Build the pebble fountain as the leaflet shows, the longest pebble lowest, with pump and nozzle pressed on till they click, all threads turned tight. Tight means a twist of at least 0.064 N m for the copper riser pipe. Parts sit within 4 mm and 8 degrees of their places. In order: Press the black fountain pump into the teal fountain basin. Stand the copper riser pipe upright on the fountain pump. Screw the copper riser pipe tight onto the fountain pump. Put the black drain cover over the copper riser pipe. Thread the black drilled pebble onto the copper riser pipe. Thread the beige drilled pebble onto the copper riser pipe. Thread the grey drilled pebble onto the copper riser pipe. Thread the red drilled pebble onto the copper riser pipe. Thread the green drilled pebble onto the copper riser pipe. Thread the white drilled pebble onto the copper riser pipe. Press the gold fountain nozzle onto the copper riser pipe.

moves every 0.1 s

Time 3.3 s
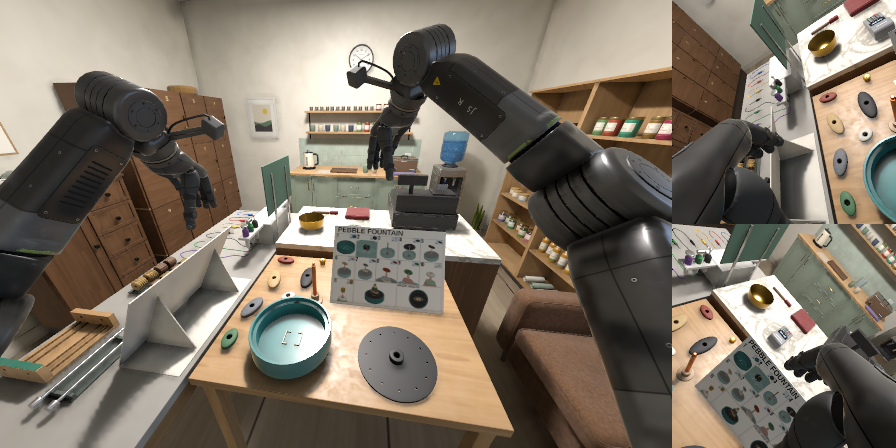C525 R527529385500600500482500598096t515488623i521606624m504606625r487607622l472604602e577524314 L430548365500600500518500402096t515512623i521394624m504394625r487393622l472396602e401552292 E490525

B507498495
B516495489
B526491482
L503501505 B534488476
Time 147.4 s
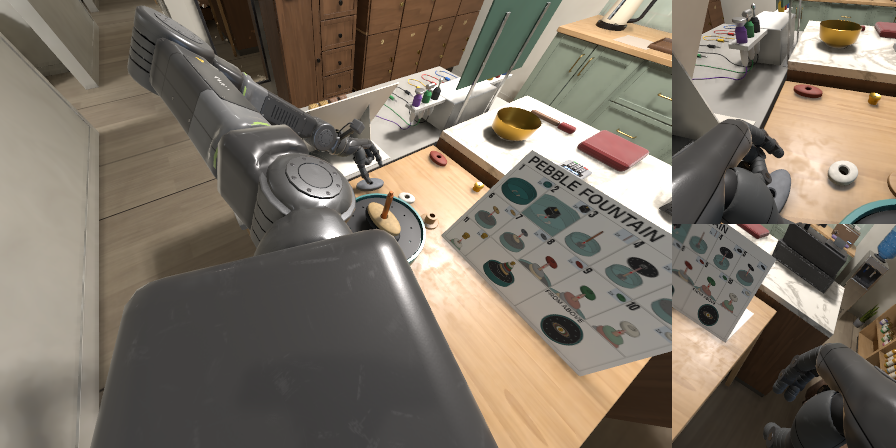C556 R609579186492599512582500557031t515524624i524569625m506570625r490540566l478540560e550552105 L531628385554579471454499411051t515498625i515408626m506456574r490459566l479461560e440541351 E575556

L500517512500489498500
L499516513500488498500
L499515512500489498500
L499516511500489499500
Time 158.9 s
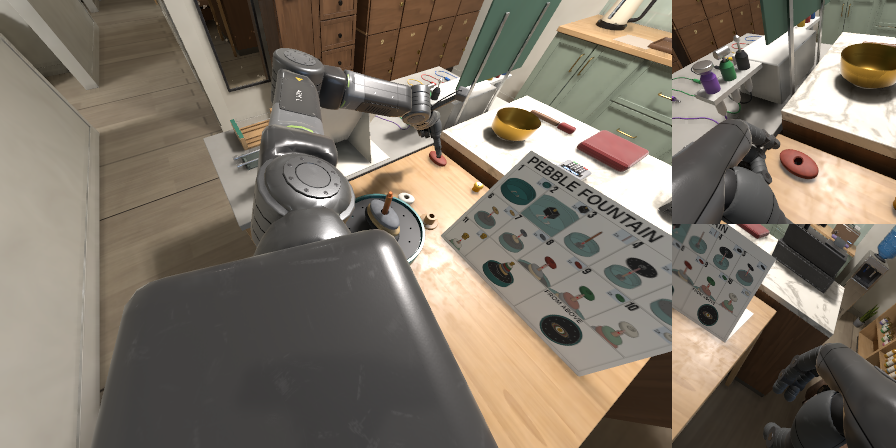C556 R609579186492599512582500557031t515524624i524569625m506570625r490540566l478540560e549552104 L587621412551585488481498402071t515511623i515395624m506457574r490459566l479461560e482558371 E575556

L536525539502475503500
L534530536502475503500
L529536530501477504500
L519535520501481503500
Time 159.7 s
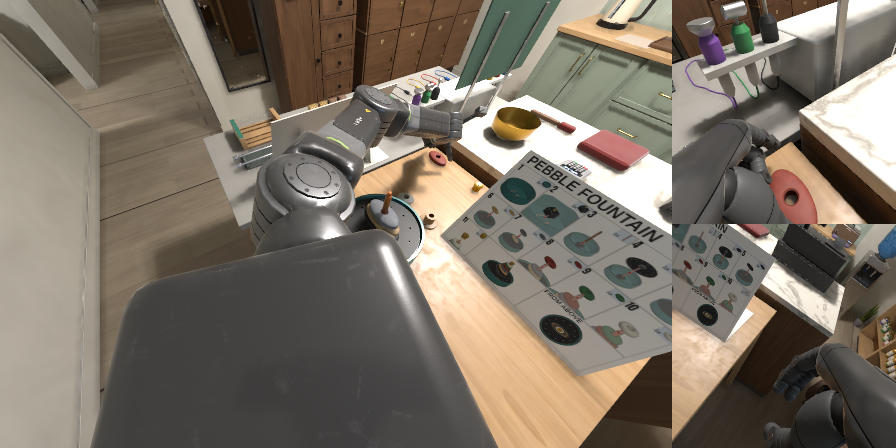C556 R609579186492599512582500557031t515524624i524569625m506570625r490540566l478540560e549552105 L600640429546588511524500403071t515511623i515395624m506457574r490459566l479461560e518571365 E575556

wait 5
L499499499
hold
hold
hold
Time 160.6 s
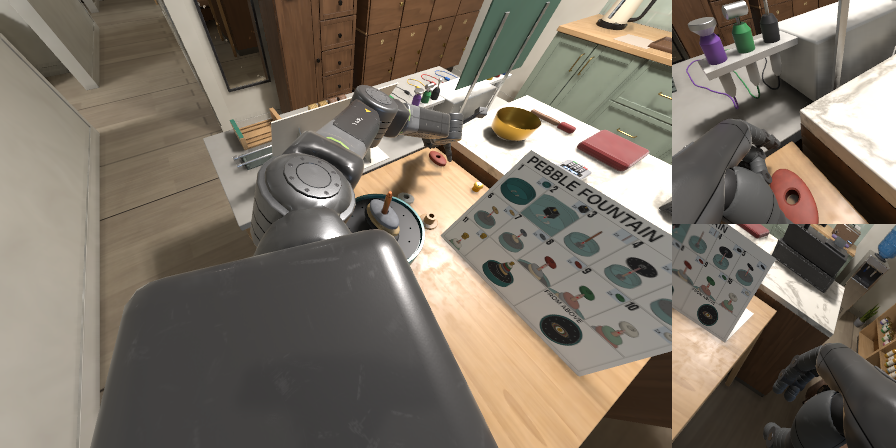C556 R609579186492599512582500557031t515524624i524569625m506570625r490540566l478540560e549552104 L600640429546588511524500403071t515511623i515395624m506457574r490459566l479461560e518572365 E575556

L499506499
L499513499
L500518499
L501518500
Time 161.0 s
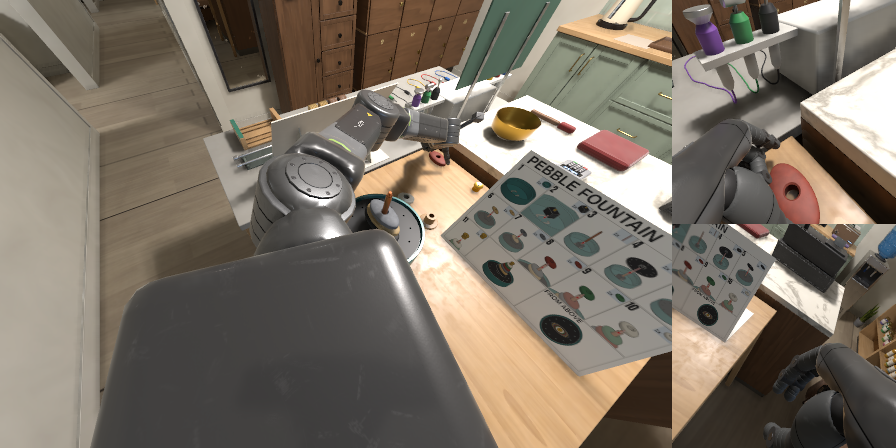C556 R609579186492599512582500557031t515524624i524569625m506570625r490540566l478540560e549552104 L600645429546588511524500403071t515511623i515395624m506457574r490459566l479461560e520574364 E575556

L500516500
L500512499
L499507499
hold
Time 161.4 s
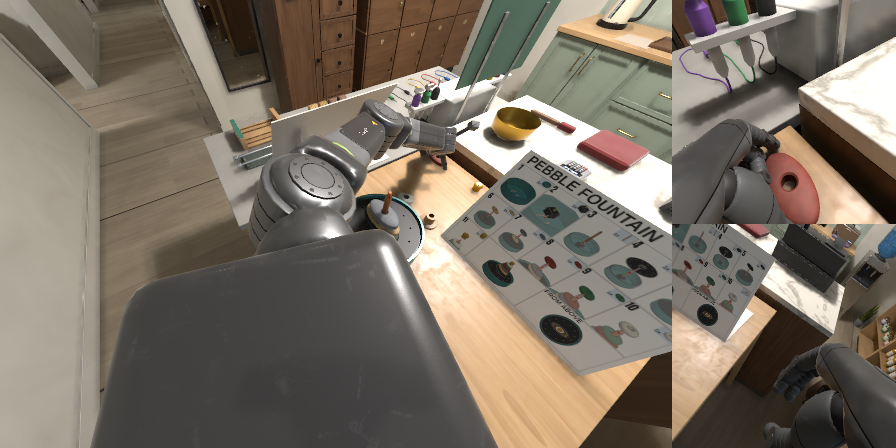C556 R609579186492599512582500557031t515524624i524569625m506570625r490540566l478540560e549552104 L600651429545588511524500403071t515511623i515395624m506457574r490459566l479461560e522577362 E575556

hold
hold
Lt500492501i500505501
hold
Lt500493501i500505501
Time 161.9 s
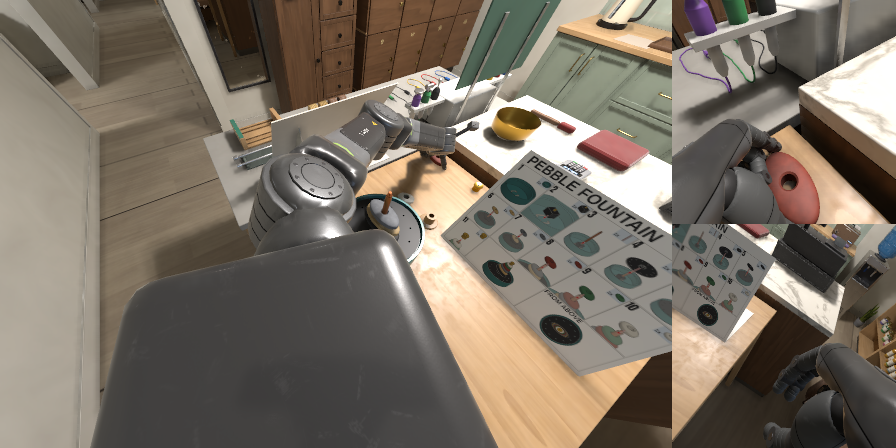C556 R609579186492599512582500557031t515524624i524569625m506570625r490540566l478540560e549552104 L600651429546588511524500403061t515505624i515401626m506457574r490459566l479461560e522577362 E575556

Lt500495500i500501499
L500499500t500495500i500495499
hold
Lt500496501i500499500
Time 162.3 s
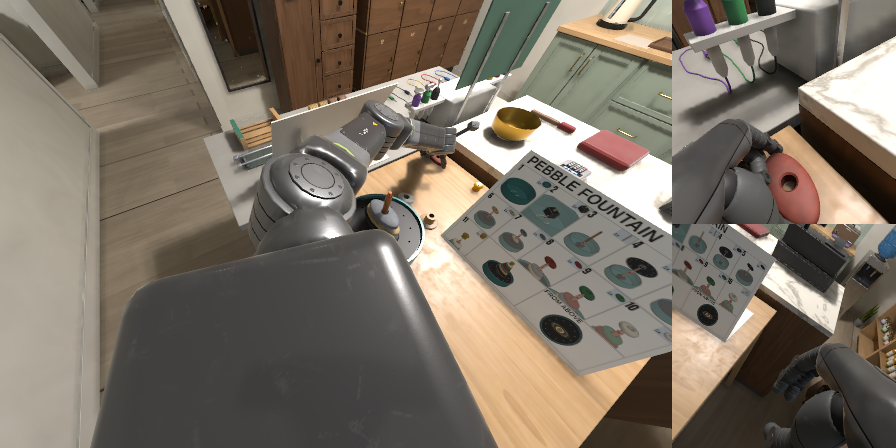C556 R609579186492599512582500557031t515524624i524569625m506570625r490540566l478540560e549552105 L600651429546588511524500403056t515500624i515401626m506457574r490459566l479461560e522577362 E575556

Lt500489501i500510502m500500497r500500497l500499498
Lt500480501i500520503l501500497
Lt501480500i501519502m500500497r500500497l501500497
L499493499t501479500i501519502m500500497r500500497l501500497
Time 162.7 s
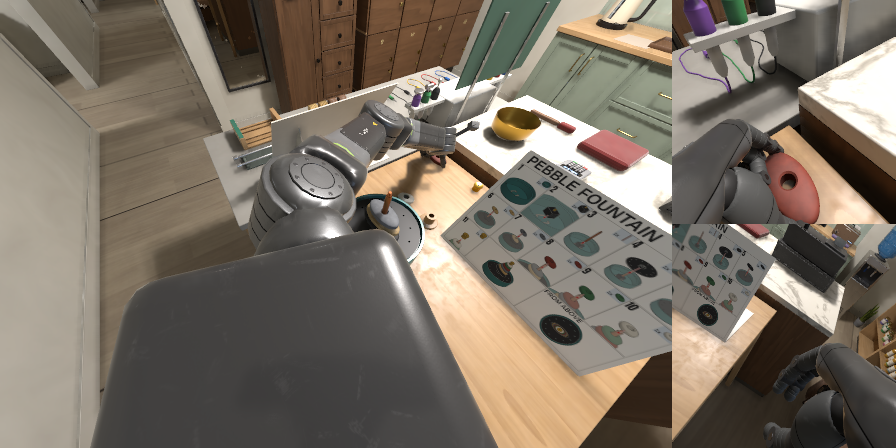C556 R609579186492599512582500557031t515524624i524569625m506570625r490540566l478540560e549552105 L600651429546588511524500403051t515497625i515406627m506457571r490459563l479461557e522577362 E575556

L498483498m500500497r500500497
L494471493501507500500m500500497r500500497l500500498e475478515
L487463485500518500500m500500497r500500497l500500498
L480462478500527500500
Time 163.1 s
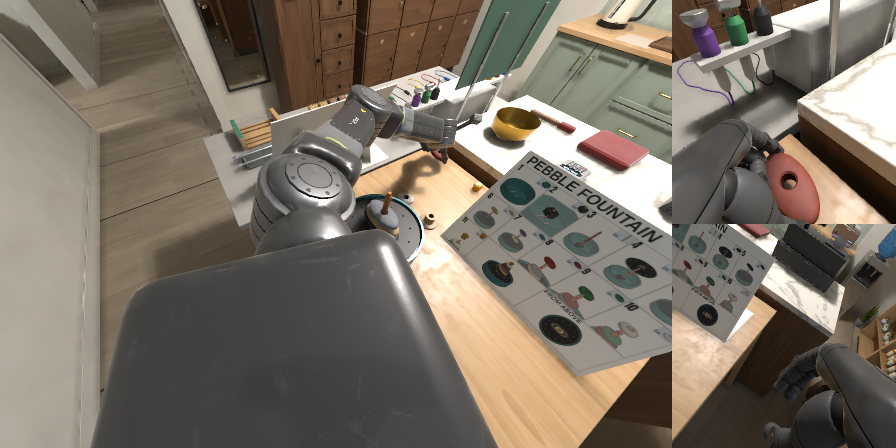C556 R609579186492599512582500557031t515524624i524569625m506570625r490540566l478540560e548552104 L598642426546588507514501401051t515497625i516406627m506457568r490460560l479461554e512570367 E575556

L476464474500532499500m500500497r500499497l500499498
L476466471500534499500
L477469471499534500500m500500497
L479472471499532500500m500499498r499499499l500499499
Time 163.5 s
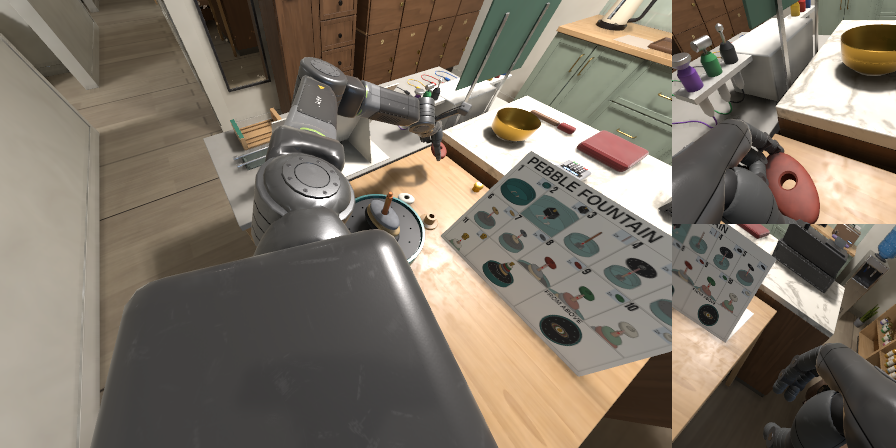C556 R609579186492599512582500557031t515524624i524569625m506570625r490540566l478540560e549552104 L589629414545588486470500405051t515497625i516406627m506457564r491459557l479460552e491561371 E575556

L479474472499531500500
L480475472500531500500
L479475471500532500500m500499499r500499499l500499499
L479475469500532499500
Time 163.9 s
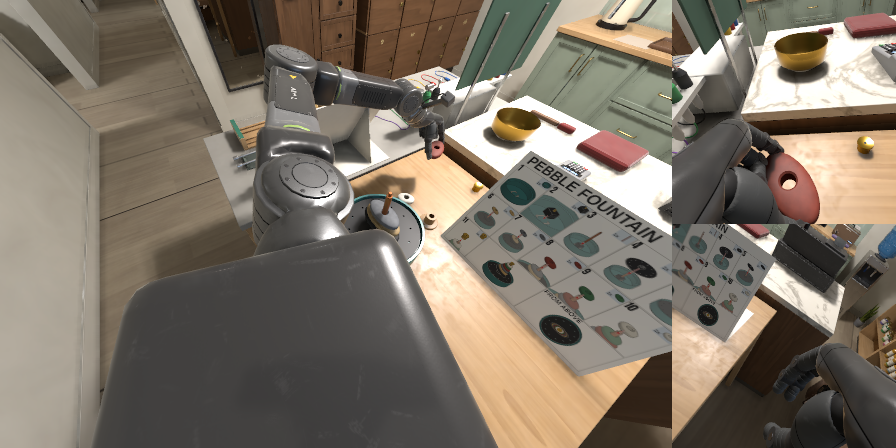C556 R609579186492599512582500557031t515524624i524569625m506570625r490540566l478540560e549552104 L580619402534589469433500426051t515497625i516406627m506455563r490458557l478459551e477556370 E575556

L478475468499533499500
L477475466499534499500
L477475465499535500500
L476476464500536500500
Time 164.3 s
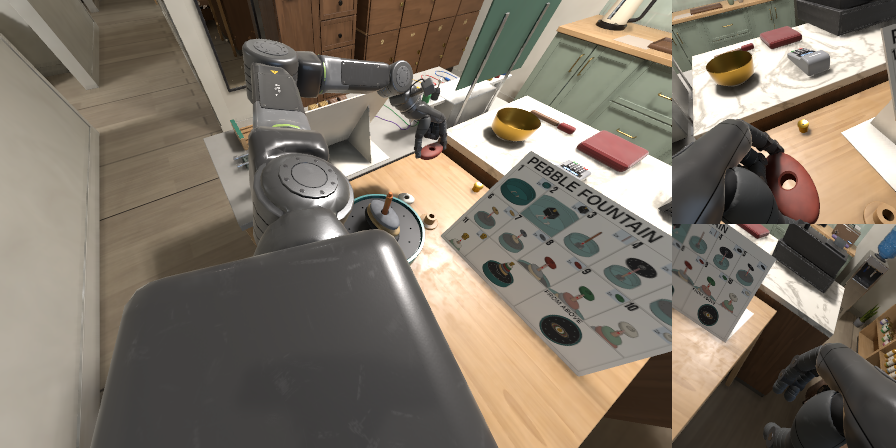C556 R609579186492599512582500557031t515524624i524569625m506570625r490540566l478540560e549552104 L570610388517589457407500464052t515497625i516406627m506455562r490457556l478458551e471553368 E575556

L477477464499535500500
L476479462499535500500
L476480462499535500500
L475481463499535500500
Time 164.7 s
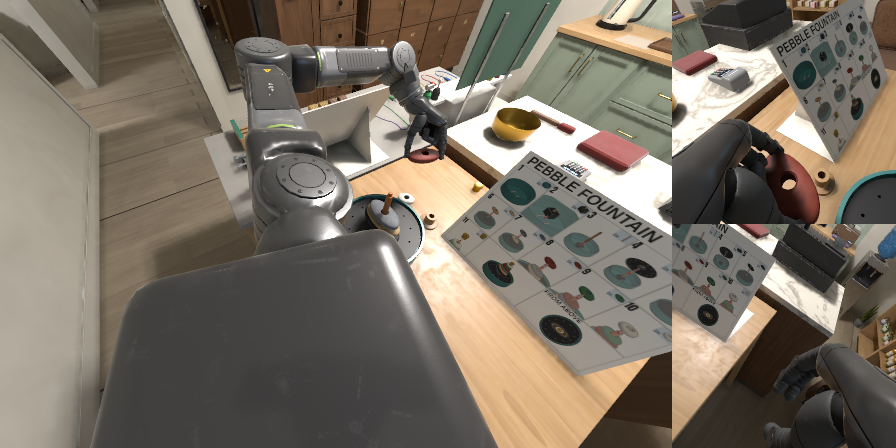C556 R609579186492599512582500557031t515524624i524569625m506570625r490540566l478540560e549552104 L559602373495589454401500512052t515497625i516406627m506455562r490457556l478458551e469552368 E575556

L475481462499535500500
L475483461499535500500
L475485460500535500500
L474486459500535501500
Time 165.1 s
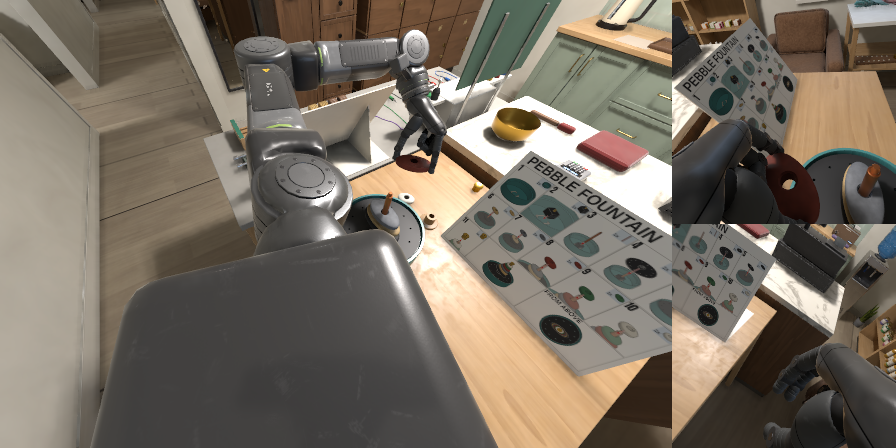C556 R609579186492599512582500557031t515524624i524569625m506570625r490540566l478540560e549552104 L547596358474589462418500557052t515497625i516406627m506455562r490457556l478458551e469552368 E575556

L474488459500534501500
L474491458499535501500
L477497464499531500500
L483504472499525501500
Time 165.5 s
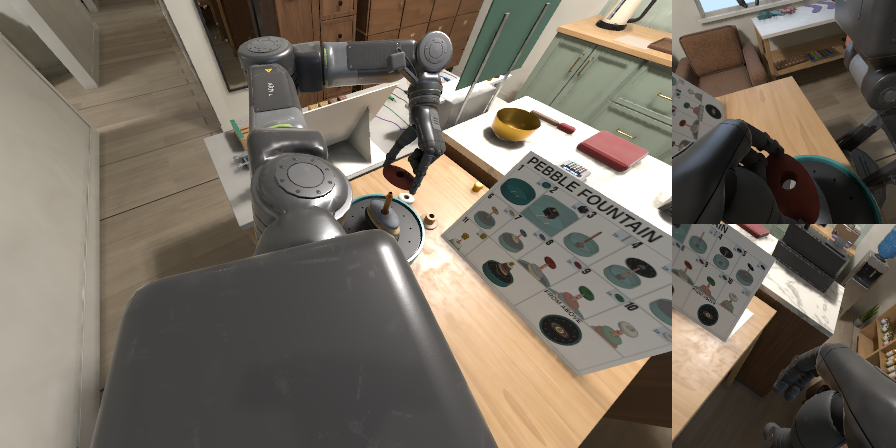C556 R609579186492599512582500557031t515524624i524569625m506570625r490540566l478540560e549552105 L537593344460589476448499585052t515497625i516406627m506455562r490457556l478458551e471553369 E575556

L490505483499515501500
hold
L500499499499501500500
L500499500
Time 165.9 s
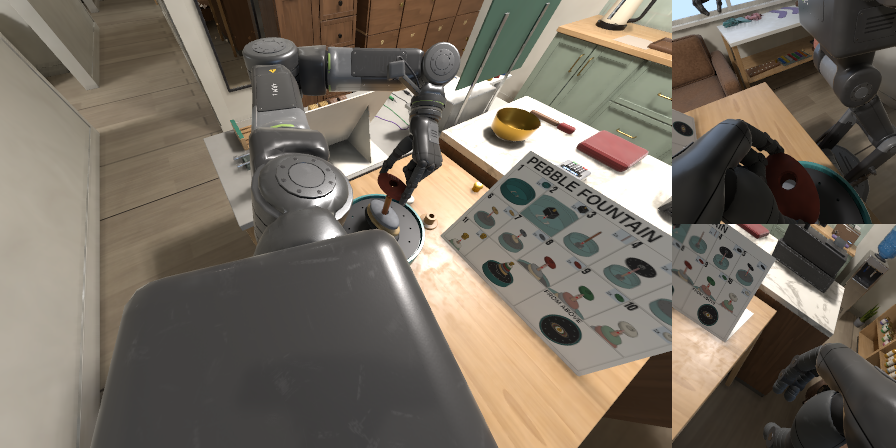C556 R609579186492599512582500557031t515524624i524569625m506570625r490540566l478540560e549552105 L533594339456588483464500593052t515497625i516406627m506455562r490457556l478458551e473553369 E575556

hold
L501501500
L501507500499502500500
L501512500
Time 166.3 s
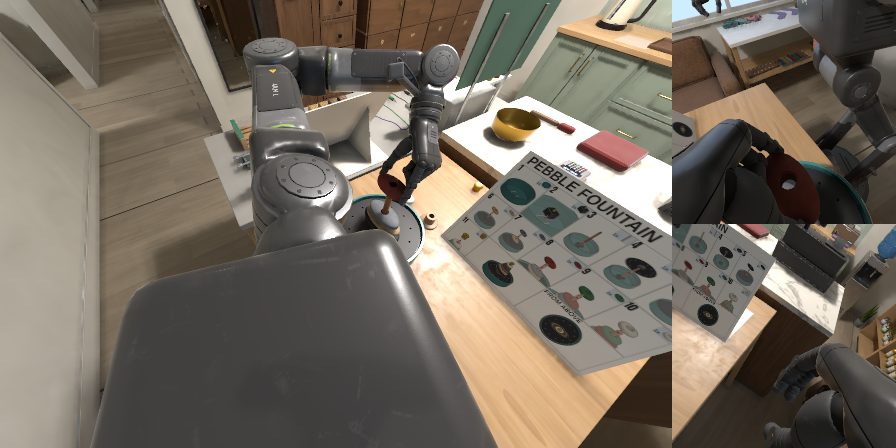C556 R609579186492599512582500557031t515524624i524569625m506570625r490540566l478540560e549552105 L533595339456588483465501594052t515497625i516406627m506455562r490457556l478458551e473553369 E575556

L501514500499502500500
L501516500
L501520500
L501525500
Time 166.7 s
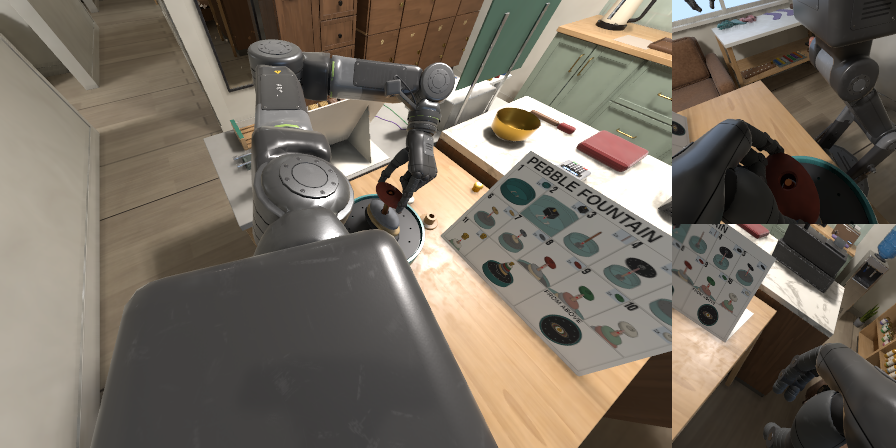C556 R609579186492599512582500557031t515524624i524569625m506570625r490540566l478540560e549552105 L533603339456588483467502594052t515497625i516406627m506455562r490457556l478458551e474554369 E575556

L501530500
L500530500
L500522500
L501513500
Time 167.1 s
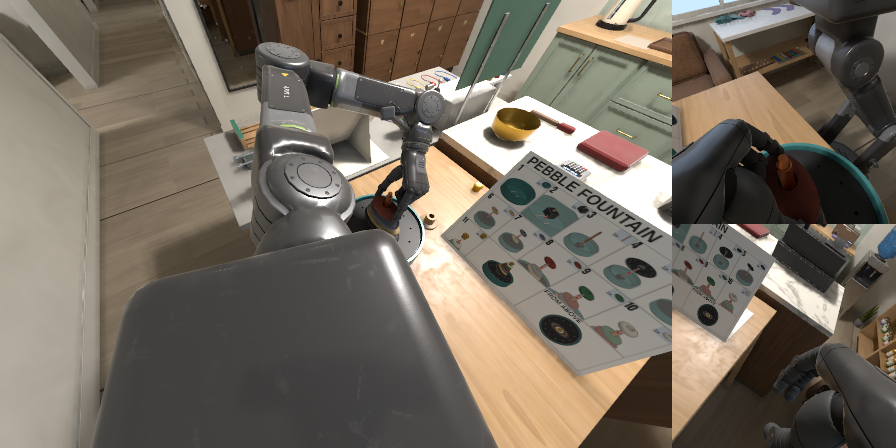C556 R609579186492599512582500557031t515524624i524569625m506570625r490540566l478540560e549552105 L533614339456588483467502594052t515497625i516406627m506455562r490457556l478458551e476555370 E575556

L501505500
Lt502480499i500517501
hold
hold
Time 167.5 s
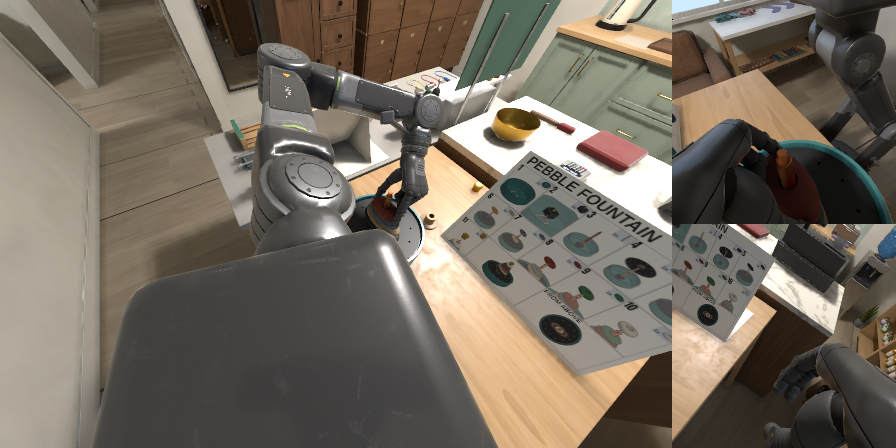C556 R609579186492599512582500557031t515524624i524569625m506570625r490540566l478540560e549552105 L533615339456588483467501594051t517497625i515406627m506455562r490457556l478458551e476555370 E575556

Lt500483500i500514502
Lt500493500i500506501
L500499499t500501500i501500500
L501498499t500502500i501500500
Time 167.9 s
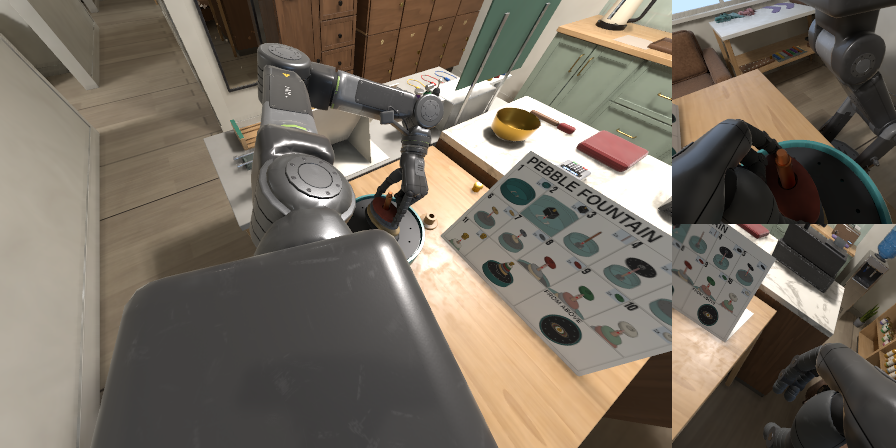C556 R609579186492599512582500557031t515524624i524569625m506570625r490540566l478540560e549552105 L533615339456588483467501594054t517498625i515405626m506455562r490457556l478458551e476555370 E575556

L503490501t500502500i501499500
L505481502500499500500t500502501i500498500
L507472504500494500500t500504500i500496499m500500501
L507468507500488501500t499509499i500494498m500501505r500502503l500501501
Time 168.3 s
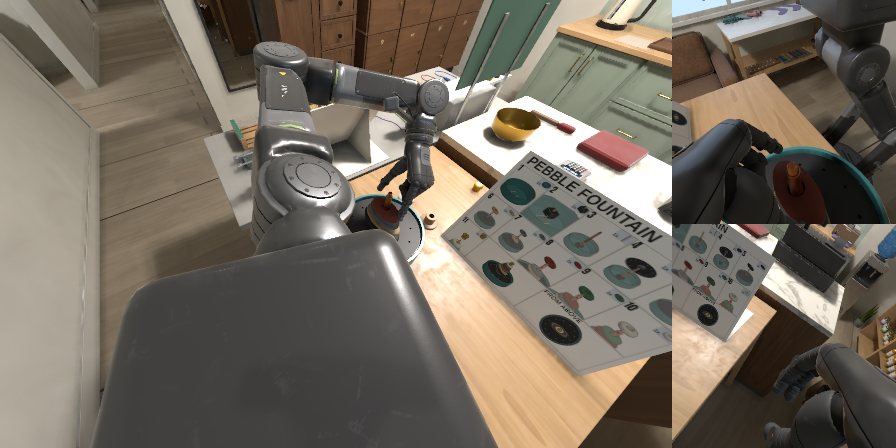C556 R609579186492599512582500557031t515524624i524569625m506570625r490540566l478540560e549552105 L535607340457588481462501592059t517502625i515402626m506455563r490457556l478458551e475555370 E575556

L503466511500479501500t499509499m500501506r500502506l501502505
L496468515500471500500m500500506r500501505l500502504
L487472519500467500500i500495498m500500506r500500503l500500504
L481477523500466500500m500500505r500500502l500501504e448487478
